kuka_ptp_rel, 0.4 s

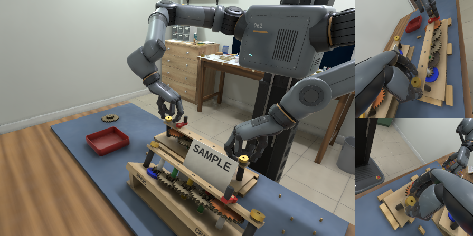R joints 79 68 -89 101 132 -60 -82, 502 -156 914, 1 0 -100, -40 92 0, 33, tips 17 22 124, 26 72 125, 6 71 124, -13 40 66. L joints 87 82 -113 127 65 -20 23, 503 155 913, 0 0 -100, -61 79 0, 33, tips 17 -22 123, 26 -71 124, 6 -72 124, -13 -40 66. Torso joints 672. Camera 958 362 1260, -62 -64 -45, -73 68 3

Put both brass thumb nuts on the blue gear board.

R: PTP_REL {A1 1.92, A2 5.97, A3 -4.46, A4 8.60, A5 -4.56, A6 15.02, A7 18.71}
R: GRIP(33.2)
L: PTP_REL {A1 -0.98, A2 -3.09, A3 9.02, A4 -7.82, A5 45.32, A6 -8.73, A7 -54.79}
L: GRIP(33.3)
